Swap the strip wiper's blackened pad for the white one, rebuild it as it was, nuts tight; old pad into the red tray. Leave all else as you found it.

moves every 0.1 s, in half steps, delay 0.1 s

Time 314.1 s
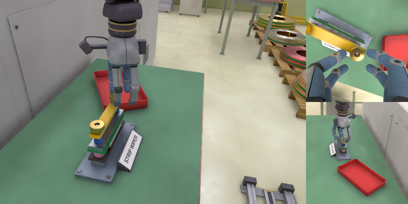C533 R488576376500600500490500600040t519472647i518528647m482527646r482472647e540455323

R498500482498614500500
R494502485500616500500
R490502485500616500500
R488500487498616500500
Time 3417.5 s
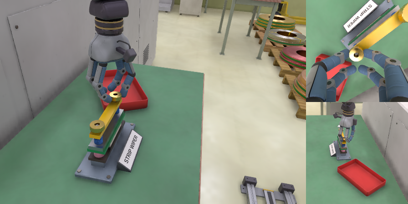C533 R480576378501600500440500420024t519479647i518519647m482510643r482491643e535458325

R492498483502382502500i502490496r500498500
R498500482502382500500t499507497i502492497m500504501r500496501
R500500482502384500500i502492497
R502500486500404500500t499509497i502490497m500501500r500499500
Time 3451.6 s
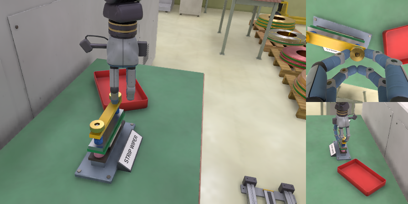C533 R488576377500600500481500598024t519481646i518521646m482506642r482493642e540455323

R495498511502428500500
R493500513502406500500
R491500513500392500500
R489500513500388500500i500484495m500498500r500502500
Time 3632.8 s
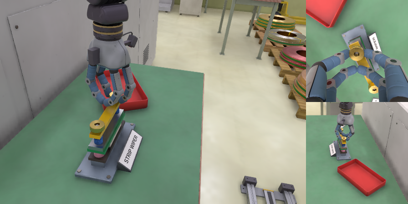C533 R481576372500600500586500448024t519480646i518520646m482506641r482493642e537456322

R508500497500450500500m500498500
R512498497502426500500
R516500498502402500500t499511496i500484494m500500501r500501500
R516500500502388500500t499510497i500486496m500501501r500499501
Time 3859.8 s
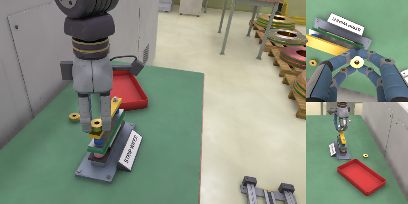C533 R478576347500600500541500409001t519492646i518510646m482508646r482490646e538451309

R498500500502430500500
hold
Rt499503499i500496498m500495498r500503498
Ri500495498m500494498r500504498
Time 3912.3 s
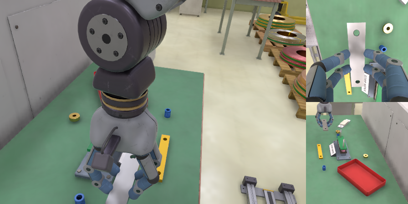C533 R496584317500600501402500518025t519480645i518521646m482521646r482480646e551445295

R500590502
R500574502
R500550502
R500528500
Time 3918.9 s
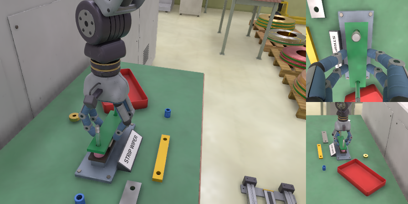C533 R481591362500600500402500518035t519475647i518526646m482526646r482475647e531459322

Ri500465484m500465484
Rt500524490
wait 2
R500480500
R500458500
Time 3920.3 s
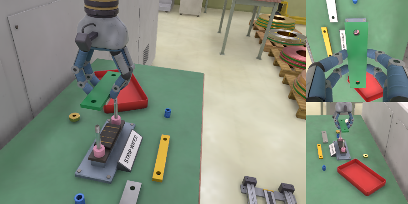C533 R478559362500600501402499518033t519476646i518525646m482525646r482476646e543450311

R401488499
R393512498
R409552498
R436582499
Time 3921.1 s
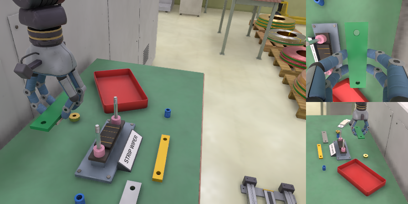C533 R454583362500600500402500518033t519476646i518525646m482525646r482476646e519466321

R500602500
R500586500
R500560500
R500538500
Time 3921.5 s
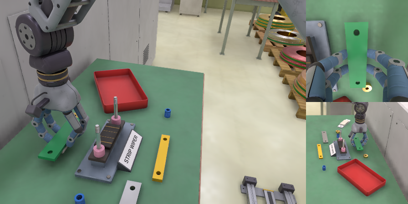C533 R454601362500600500402500518033t519476646i518525646m482525646r482476646e512474325

R500516500
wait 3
Rt500512496i500481494m500481494r500519494
Rt500499500i500499500m500499500r500501500
Ri500501500m500501500r500499500
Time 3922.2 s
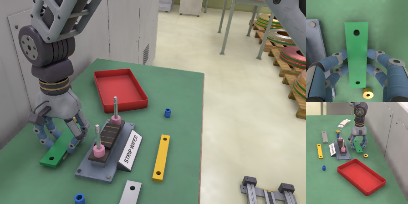C533 R454603362500600500402500518036t519475646i518526646m482526646r482475647e512475326

hold
Rt500500499
Rt500499500i500501500m500501500r500500499
Rt500495500i500504500m500504500r500495500
Rt500493501i500507500m500507500r500492500
Ri500505500m500506500
Rm500503500r500496500
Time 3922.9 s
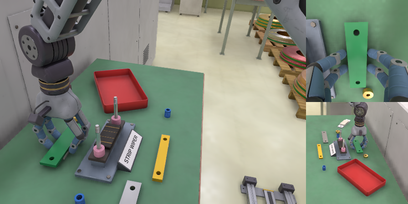C533 R454603362500600500402500518047t519469646i518532646m482532646r482469646e512475326

Rt500499500
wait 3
R500482500
R500458500
R500424500
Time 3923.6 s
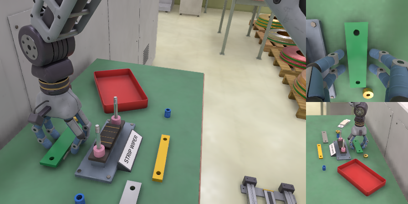C533 R454601362500600500402500518050t519467647i518533646m482533646r482467646e513473325

R500402500
R500386500
R500384500
R502384498
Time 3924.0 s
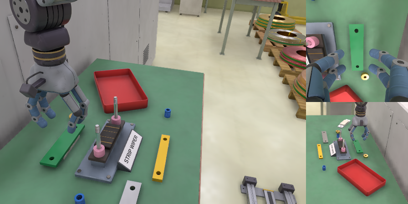C533 R453581362500600501402499518050t519467647i518533646m482533646r482467646e521464320

R505386495
R520394484
R539408469
R563442450
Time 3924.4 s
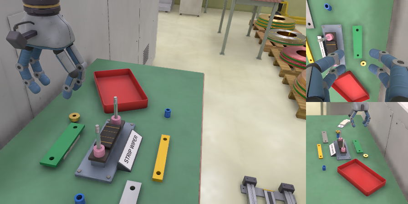C533 R456559360500600501402499518050t519467647i518533646m482533646r482467646e531456313

R579478438
R585510434
R579534438
R554566460
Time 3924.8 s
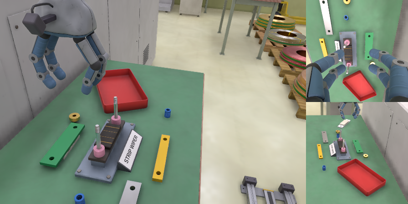C533 R470554349499600501402499518050t519467647i518533646m482533646r482467646e542449305

R528592479
R509608493
R504608498
R498608502
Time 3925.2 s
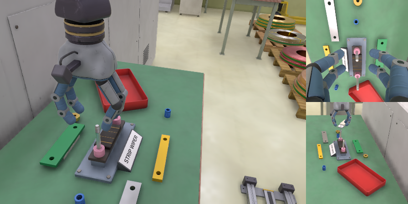C533 R478574343500600500402500518050t519467647i518533646m482533646r482467646e539451307

R498600502
R500576502
R500550500
R500526500
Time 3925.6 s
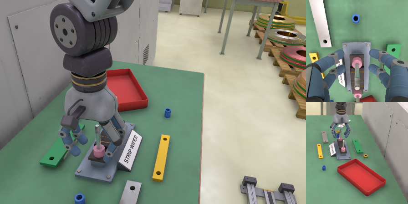C533 R477592343500600500402500518050t519467647i518533646m482533646r482467646e529457313

hold
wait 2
Rt500502500i500499500m500499500r500501500
Rt500505500i500495500m500495500r500505500
Rt500509500i500492500m500492500r500508500
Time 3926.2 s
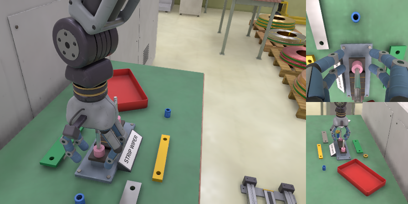C533 R477594343500600500402500518049t519467647i518533646m482533646r482467646e529457313

Rt500511500i500489500m500489500r500511500
Rt500511500i500488500m500488500r500512500
Ri500489500m500489500r500512500
Rt500505500i500495500m500496500r500505500
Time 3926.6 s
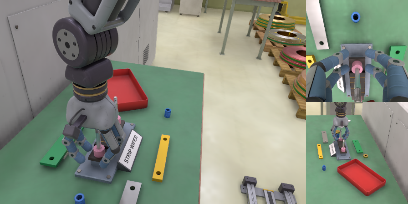C533 R477594343500600500402500518025t519480647i518521646m482521646r482479647e529457313

Rt500504500i500496500m500495500r500505500
Rt500503499i500497499m500496499r500504499
Rt500506497i500491496m500489496r500511496
Rt500510496i500485494m500483493r500517493
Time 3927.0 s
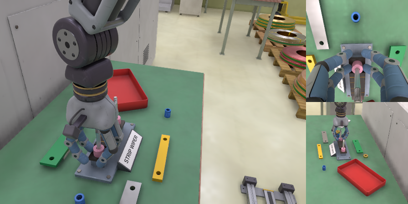C533 R477594343500600500402500518015t519485646i518516646m482519647r482482647e529457313

Rt500509496i500486494m500482492r500518492
Rm500483493
Rt500502499i500497499m500484494
Rt500495502i500506503m500493498r500507498
R500496500t500493503i500509504m500497499r500503499
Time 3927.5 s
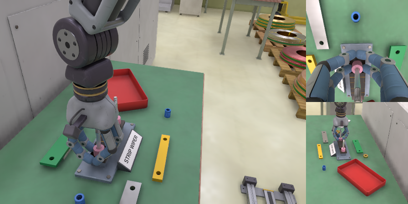C533 R477594343500600500402500518000t519492643i518505642m482517646r482483646e529457313

R500480500
R500460500t500500499i500500499m500491497r500509497
R500438498t500507497i500491496m500484494r500516494
R500424498t500508496i500488495m500483493r500518493
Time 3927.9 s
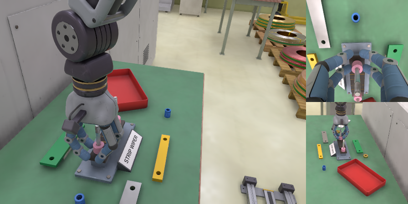C533 R477589343500600500402500518008t519487645i518511644m482518646r482482646e533454311

R500416498i500492496
R500416498t500503499i500496498
R500416498t500496502i500505502m500493498r500508497
R496418496t500493503i500510504m500497500r500503499
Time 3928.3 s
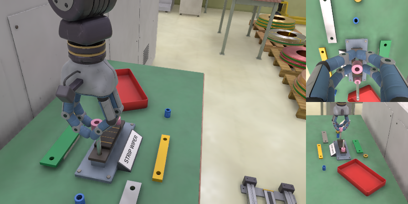C533 R477572343500600500402500518000t519492643i518505641m482517646r482483646e542449305

R472430483
R444448468t500501500i500501500m500490497r500510497
R418478455t500508497i500490495m500483493r500517493
R408506450i500488495m500482493
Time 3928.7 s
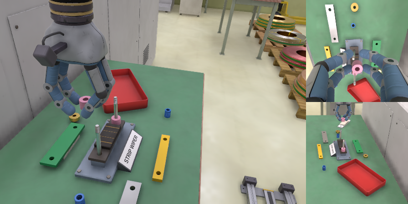C533 R470559339500600501402500518008t519487645i518512644m482518646r482483646e541448302

R416546455m500483493r500517493
R438576467t500502499i500497499m500484494r500516494
R464600482t500496502i500506503m500493498r500507498
R483608492t500493502i500510504m500497499r500503499
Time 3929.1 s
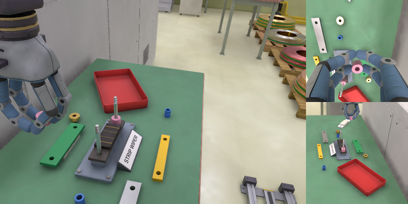C533 R456567332500600501402500518000t519492643i518505641m482517646r482483646e530454303

R496612498i500509503r500503499
R498610500t500496502i500506503m500497500r500502500
R500602502i500503502r500503501
R500588502m500496500r500504500
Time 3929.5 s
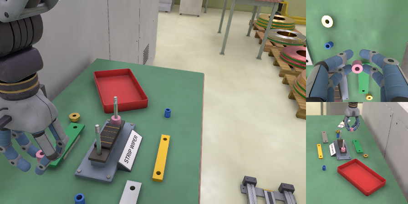C533 R453592330500600500402500518013t519485646i518514646m482518647r482482647e515464307

R500560500m500495500r500505500
R500536500
R500516500m500494499r500506499
Rm500493498
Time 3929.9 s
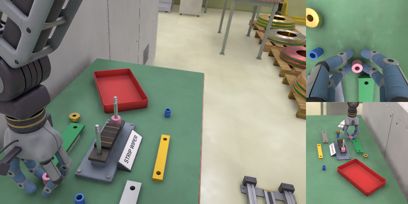C533 R453603330500600500402500518014t519485646i518515647m482518648r482482648e511468309

Rr500506498
Rr500507498
Rt500498500i500501500m500495498r500505498
Rt500495500i500505500m500498497r500501497
Rt500492500i500508500m500503497r500497497
Rt500491500i500509500m500506498r500494498
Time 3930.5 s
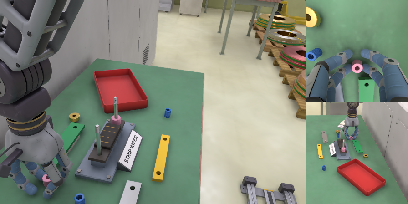C533 R453604330500600500402500518020t519482646i518518647m482517647r482482647e511468309

Rm500507499r500493499
Rm500507501r500494501
Rm500504501
hold
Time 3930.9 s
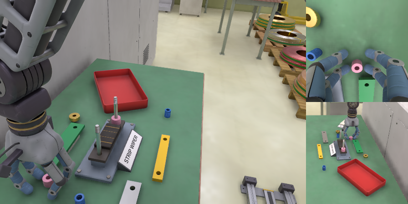C533 R453604330500600500402500518035t519474647i518525647m482525646r482475646e511468309

Rr500499501
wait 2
R500480500
R502456500
R502422500
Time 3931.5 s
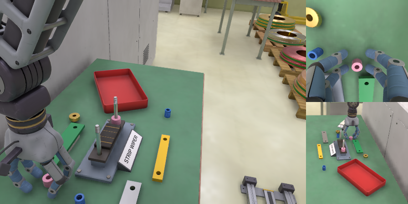C533 R454601330500600500402500518035t519474647i518525647m482526646r482474647e511468309

R500400500
R500384500
R500382500
R504382504
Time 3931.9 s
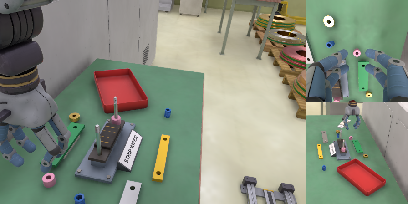C533 R454578330499600501402499518035t519474647i518525647m482526646r482474647e524457304

R507386511
R522398532
R535416556
R550446581
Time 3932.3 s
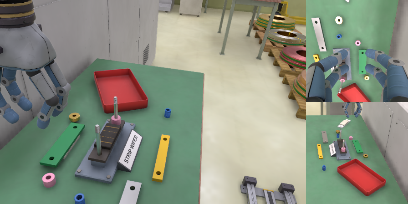C533 R457559335499600501402499518035t519474647i518525647m482526646r482474647e533452302

R555474594
R560492600
R562498601
R562500601
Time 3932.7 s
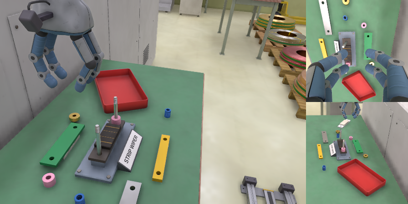C533 R468553354500600500402500518035t519474647i518525647m482526646r482474647e540450307

R562504601
R560514598
R555530588
R538562564
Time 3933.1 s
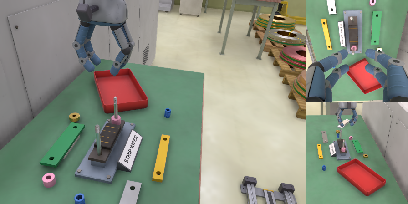C533 R482556376500600500402500518035t519474647i518525647m482526646r482474647e543452317

R520592536
R506608513
R502610504
R500608500
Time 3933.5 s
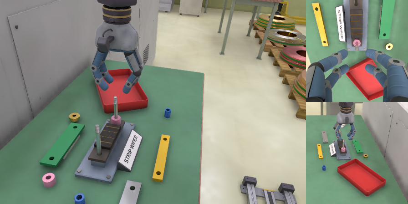C533 R484573381500600500402500518035t519474647i518525647m482526646r482474647e540456324

R500602500
R498578500
R498552500
R500526500
